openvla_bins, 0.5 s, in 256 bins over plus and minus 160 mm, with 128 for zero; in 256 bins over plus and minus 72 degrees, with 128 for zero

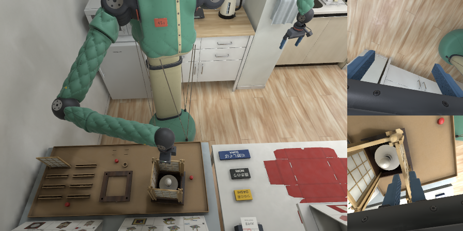R -29 212 930, 4 57 82, 9 -82 57, 18. L 805 -489 1322, 3 57 82, -97 21 -11, 110. Base. Camera 1146, -3 -57 -82

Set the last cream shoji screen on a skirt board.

65 115 119 128 127 127 55 128 128 128 128 128 128 255 128 128 128
